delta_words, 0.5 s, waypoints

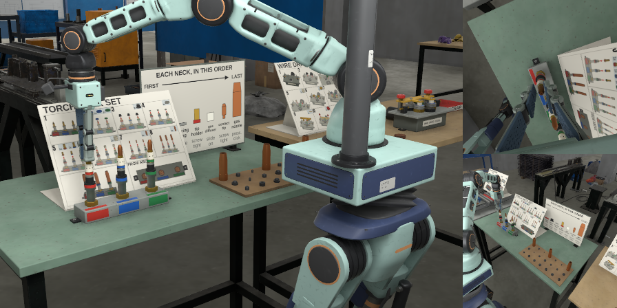R -365 406 1434, -1 100 1, -54 -1 84, 20. Base. Camera 586, 0 28 96, 100 0 0

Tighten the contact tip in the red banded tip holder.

R right 1 down 1 away 1 ccw 21 open 1 B500500500
